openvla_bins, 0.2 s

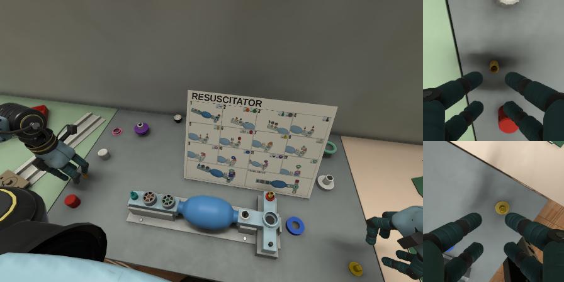R 356 214 412, 0 64 77, 32 73 -60, 23, tips 19 -20 131, 19 20 131, -19 20 131, -19 -20 131. L -410 97 610, 0 64 77, 96 20 -17, 22, tips 19 19 131, 19 -19 131, -19 -19 131, -19 19 131. Base. Camera 586, 0 -64 -77

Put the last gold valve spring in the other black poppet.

128 128 128 128 128 128 53 128 128 128 128 128 128 128 128 128 128 128 128 129 132 132 128 114 111 50 128 128 128 128 128 128 128 128 128 128 128 128 128 128 128
